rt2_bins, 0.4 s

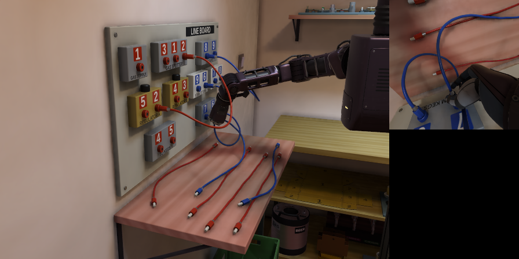R 525 -461 144, 40 -81 -43, 8 49 -87, 9, tips 12 24 104, 13 55 105, 6 37 60, -8 34 55, -18 33 50. Base. Camera 298 962 547, 21 -93 -30, -98 -22 0

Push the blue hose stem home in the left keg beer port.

0 127 128 128 128 128 128 235 128 130 128 129 126 128 128 128 129 128 128 128 128 128 128 128 128 128
